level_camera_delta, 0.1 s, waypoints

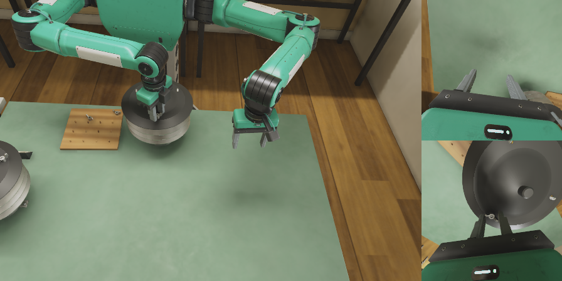R -112 741 679, 1 100 1, 51 -2 86, 30. L 162 702 547, 1 100 0, -99 1 -11, 70. Camera 945, 6 79 62, 100 -8 0

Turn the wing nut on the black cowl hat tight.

R500503500500501501470 L500500500
